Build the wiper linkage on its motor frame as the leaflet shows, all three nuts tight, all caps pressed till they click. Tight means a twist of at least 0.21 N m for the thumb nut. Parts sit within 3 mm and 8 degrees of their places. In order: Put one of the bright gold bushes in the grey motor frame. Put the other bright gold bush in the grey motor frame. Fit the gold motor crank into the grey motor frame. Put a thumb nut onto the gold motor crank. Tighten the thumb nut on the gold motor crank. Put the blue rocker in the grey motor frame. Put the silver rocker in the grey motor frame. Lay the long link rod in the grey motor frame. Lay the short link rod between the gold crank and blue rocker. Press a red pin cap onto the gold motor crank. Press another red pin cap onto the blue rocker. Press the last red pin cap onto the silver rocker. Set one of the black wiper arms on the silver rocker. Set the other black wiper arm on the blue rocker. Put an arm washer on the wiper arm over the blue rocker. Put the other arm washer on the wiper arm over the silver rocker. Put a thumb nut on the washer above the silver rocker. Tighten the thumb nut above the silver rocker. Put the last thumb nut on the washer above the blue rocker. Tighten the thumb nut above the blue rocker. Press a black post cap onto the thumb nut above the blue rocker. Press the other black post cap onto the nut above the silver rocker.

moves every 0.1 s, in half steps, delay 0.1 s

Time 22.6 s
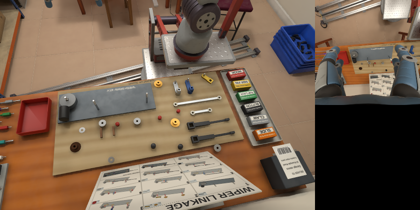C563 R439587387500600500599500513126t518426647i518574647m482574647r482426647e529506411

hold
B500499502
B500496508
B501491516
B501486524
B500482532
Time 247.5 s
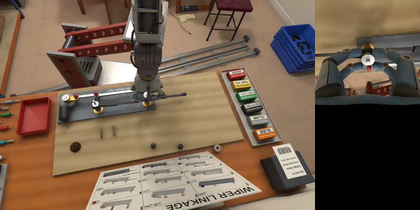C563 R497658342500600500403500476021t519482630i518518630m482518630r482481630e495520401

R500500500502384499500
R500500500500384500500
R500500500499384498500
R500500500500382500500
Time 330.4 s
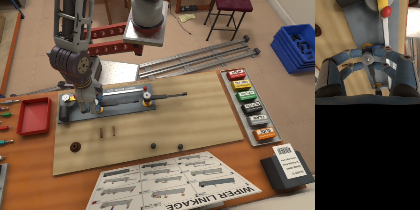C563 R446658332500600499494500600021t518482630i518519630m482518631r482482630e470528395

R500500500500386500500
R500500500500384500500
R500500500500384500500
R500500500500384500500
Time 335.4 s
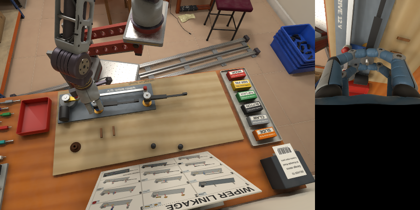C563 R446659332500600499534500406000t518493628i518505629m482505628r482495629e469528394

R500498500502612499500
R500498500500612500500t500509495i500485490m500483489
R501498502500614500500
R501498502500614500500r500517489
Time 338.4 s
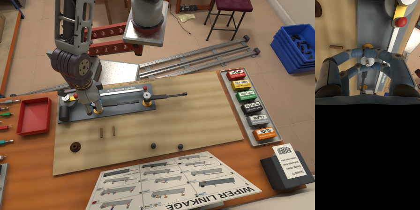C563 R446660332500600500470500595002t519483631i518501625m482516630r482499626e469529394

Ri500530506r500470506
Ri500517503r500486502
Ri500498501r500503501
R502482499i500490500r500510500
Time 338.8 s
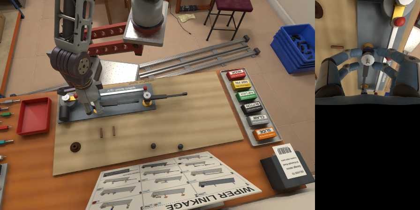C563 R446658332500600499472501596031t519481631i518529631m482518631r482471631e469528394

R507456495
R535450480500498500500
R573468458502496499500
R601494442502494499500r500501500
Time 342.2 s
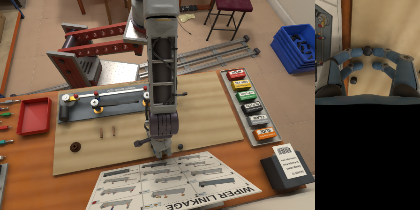C563 R509674296500600500460500592019t519483631i518518631m482517631r482482631e502551369

Rm500495500r500505500
Rt500498499i500501499m500495500r500505500
Rm500495500r500505500
Rm500495500r500505500
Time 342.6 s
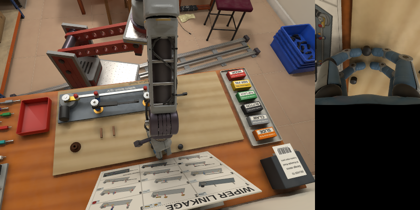C563 R509674296500600500460500592020t519481631i518517631m482512631r482488631e502551369

Rm500495500r500505500
Rt500502500i500499500m500497500r500503500
Rt500506499i500494498m500496497r500505497
Rt500504500i500498500m500498499r500503499
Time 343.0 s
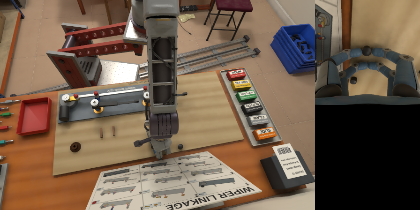C563 R509674296500600500460500592020t519481630i518517631m482507631r482493631e502551369

Rr500502499
Rt500504498i500494497m500494497r500506497
Rt500507496i500489494m500489493r500511493
Rt500508495i500487493m500487492r500513492
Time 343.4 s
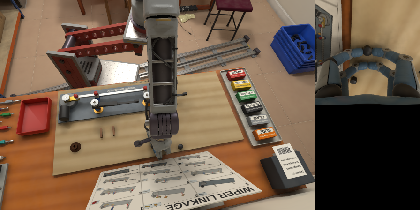C563 R509674296500600500460500592017t519484631i518516631m482507631r482494631e502551369

R500494500t500509495m500487492r500513492
R498482501t500509496i500487494
R482466510
R461452525
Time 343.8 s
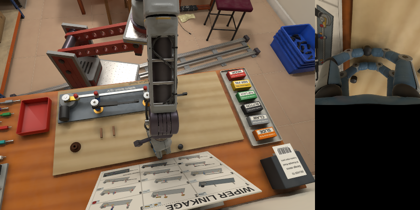C563 R509672296500600500460500592015t519485630i518515630m482505630r482495630e502550370

R434450541500502500500
R412456556
R397462565500504500500
R393464567
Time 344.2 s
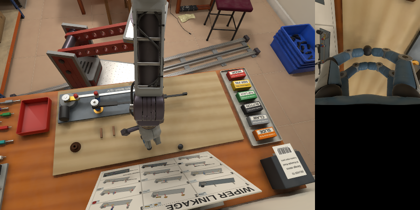C563 R497663304500600500461500592014t519486630i518516630m482505630r482495630e495540378

R395464566501502502500
R396464568501502502500
R396464568501504502500
R395464566
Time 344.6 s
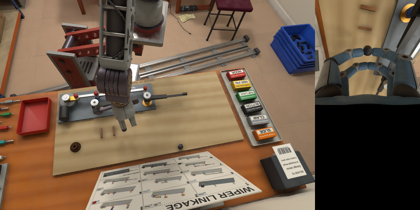C563 R475655318500600499462501593014t519486630i518516630m482505630r482495630e484530389

R410468556503502500500
R430474544
R459486526501502502500
R482494513
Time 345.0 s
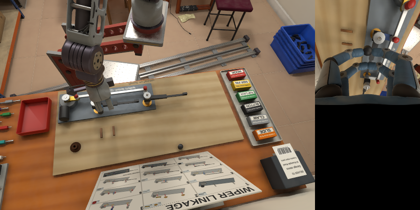C563 R456649330500600500464500593014t519486630i518516630m482505630r482495630e476524398

hold
hold
hold
hold
hold
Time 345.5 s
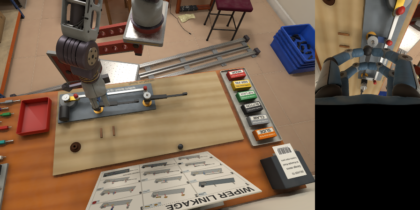C563 R454648331499600500465500594014t519486630i518516630m482505630r482495630e475523400

R502502499
hold
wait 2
R489504508
R477508516
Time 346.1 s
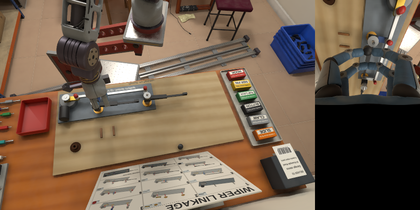C563 R454648331499600500465500594014t519486630i518516630m482505630r482495630e476523399

R479514515499500498500
R489516508
R495518503
R498518501
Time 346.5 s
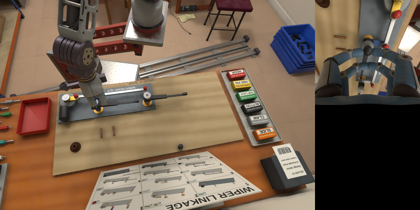C563 R450651334500600499465501594014t519486630i518516630m482505630r482495630e473524400

R500514500
hold
hold
hold
R500504500t500511494i500481489m500483489r500518488
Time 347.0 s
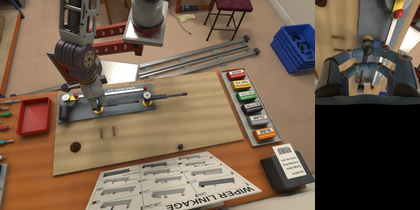C563 R450654334500600499465501594014t519486630i518516630m482505630r482495630e473525398

R500510500t500513493i500479487m500481487r500519486
R500512500m500480487r500520486
R500516500
R500518500
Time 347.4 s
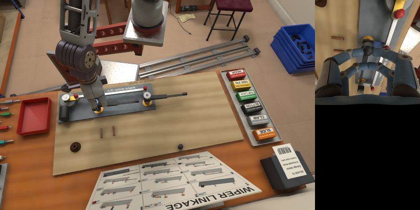C563 R450654334500600499465501594014t519486630i518516630m482505630r482495630e473525398

R500516500m500480486
R500516500t500514492i500479489
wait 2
R498506501
R498498501
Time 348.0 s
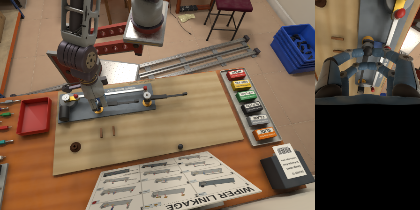C563 R450655334499600499465501594015t519486629i518516629m482505630r482495630e473525398

R498494501
R498492501
R500492500502500499500
hold
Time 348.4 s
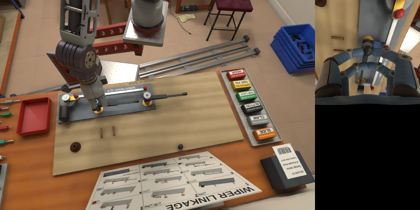C563 R450654334500600500465500594014t519486630i518515631m482505630r482495630e473525398

hold
Rt500511494i500483490m500485490r500516490
Rt500504498i500494497m500494497r500506497
Rt500499500i500500501m500499500r500501500
Ri500501500m500501500r500499500
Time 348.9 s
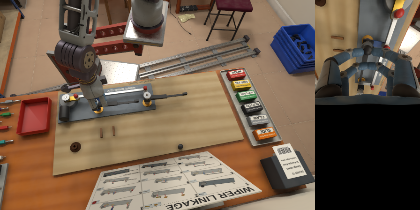C563 R450654334500600500465500594014t519486631i518516631m482505630r482495631e473525398

Rt500499499
Ri500500499m500500499r500500499
Rt500497499i500502499m500502499r500498499
Rt500494499i500506498m500508499r500492499
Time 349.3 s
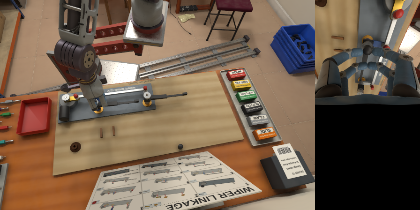C563 R450653334500600500465500594018t519483631i518518632m482507631r482493631e473525398

Rt499492500i500510499m500515500r500486500
Ri500508500m500514501r500486500
Rt500498500i500504500
Rt500501500i500499500
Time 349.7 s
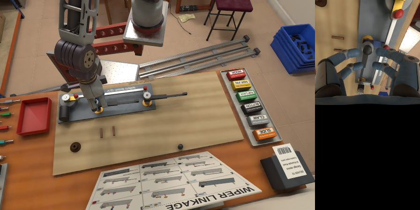C563 R450653334500600500465500594035t518476630i518526631m482520631r482480631e473525398

Rm500502500
Ri500497500
R502498499
R511480495500498500500
R528464488500494500500
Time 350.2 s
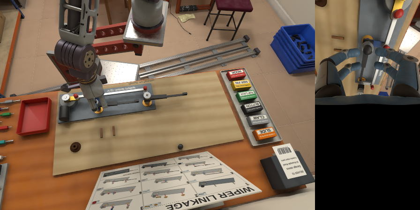C563 R451653334500600500465500594031t518477630i518524631m482523631r482477631e473525398

R564474473500484500500
R598498459500478500500
R619514451500474500500
R621518450500474500500
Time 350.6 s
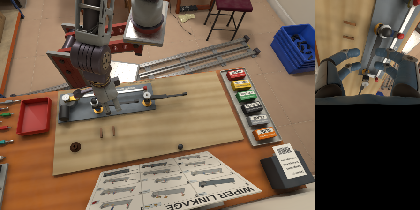C563 R466649327500600500454500589030t518477630i518523631m482523631r482477631e479524398

R620520448500472500500
R620518448499472498500
R621518450499474498500
R619520451499474498500
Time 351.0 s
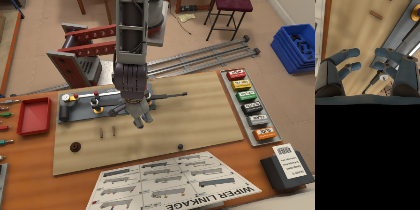C563 R491653317500600500437500578030t518477630i518523631m482523631r482477631e491528390

R618520449499474498500
R618520449499474498500
R620520448499474498500
R617518450500474500500
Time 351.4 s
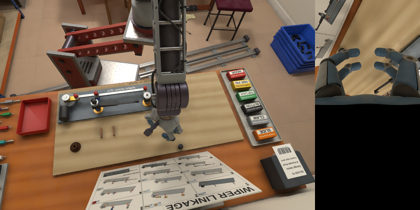C563 R516657306500600500424500565030t518477630i518523631m482523631r482477631e503536382

R598516459500478500500
R571512470499484498500
R537506484499490498500
hold
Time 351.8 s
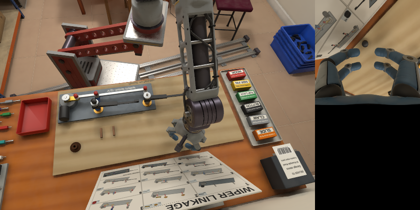C563 R534660298500600500415500553030t518477630i518523631m482523631r482477631e514545376

hold
hold
hold
R500528500
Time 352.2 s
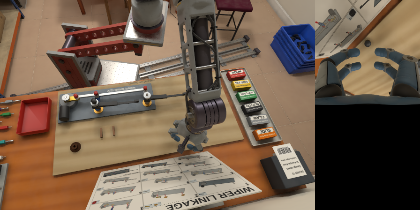C563 R534660298500600500415500552030t518477630i518523631m482523631r482477631e515546375

R498558501502502499500
R498572501
R497558500
R500536500
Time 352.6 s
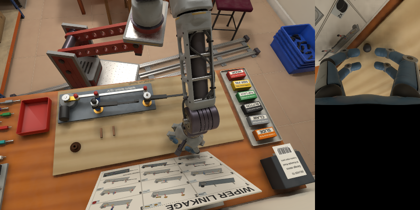C563 R534671298500600501415500553030t518477630i518523631m482523631r482477631e515551372

R500514500
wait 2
Rt500503500i500497500m500496500r500503500
Rt500504500i500495500m500495500r500505500
Rt500504500i500495500m500495500
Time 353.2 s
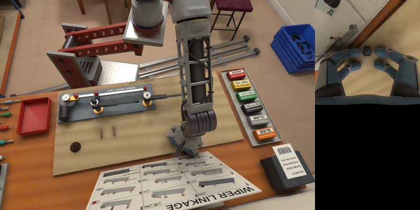C563 R534674298500600500415500553030t518478630i518523631m482522631r482477631e516553370

Rt500503500i500495500m500494500r500505500
Rt500503500i500495500m500495500r500505500
Ri500495500m500495500r500505500
Rt500503500i500495500m500494500r500505500
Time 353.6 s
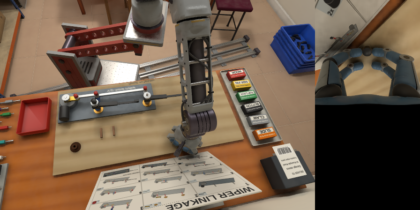C563 R534674298500600500415500553019t518482631i518517631m482516631r482483631e516553370

Rt500498500i500500499m500494500r500505500
Rm500494500r500505500
Ri500501499m500494499r500505500
Rm500495500r500505500
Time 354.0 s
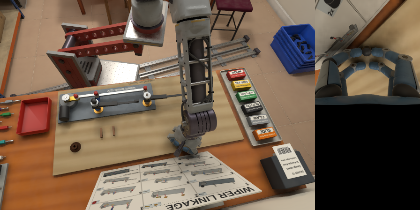C563 R534674298500600500415500553019t518481631i518516631m482509631r482489631e516553370

Rr500505500
Rt500504499i500498499m500498498r500502498
Rt500508497i500492497m500493495r500507495
Rt500505500i500497500m500498499r500503499
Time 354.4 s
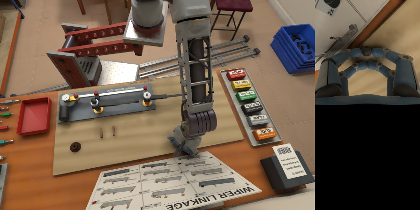C563 R534674298500600500415500553019t518481631i518516630m482506631r482493631e516553370

Rt500503500i500497499m500496499r500504499
Rt500505498i500492496m500492496r500508496
Rt500509495i500487493m500487492r500513492
R500496500
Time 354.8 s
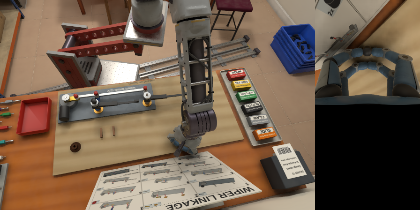C563 R534674298500600500415500553016t518484631i518516630m482505631r482493631e516553370

R500486500t500509495i500487493m500487491r500514492
R494472509
R486458525500502500500
R470452548500504500500i500487494m500486492
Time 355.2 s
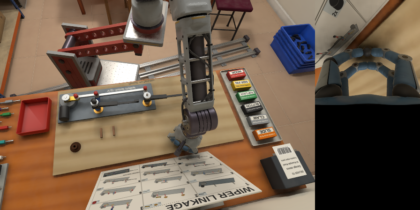C563 R534671299500600501415500553014t518485630i518515630m482505631r482494631e515551372

R454454574500506500500
R444458591500506500500
R441462597500508500500
R439464598500508500500
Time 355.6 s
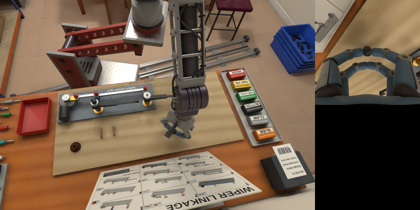C563 R525662313501600500417501556014t518485630i518515630m482505631r482494631e510537382

R441464597501508502500
R441462597501508502500
R442464594503506500500
R447468585503506500500
